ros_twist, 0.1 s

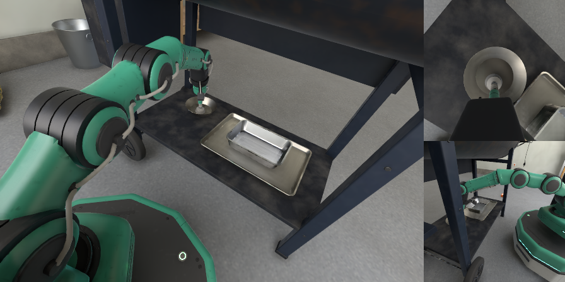R 654 -323 240, 22 -12 -97, -2 -99 12, 0. Camera -49 -187 770, 68 -20 -70, -18 -98 11

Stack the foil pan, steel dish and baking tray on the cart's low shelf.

twist: {linear: {x: 0.000, y: 0.000, z: 0.000}, angular: {x: 0.00, y: 0.00, z: 0.00}}
gripper: {position: 0.000}
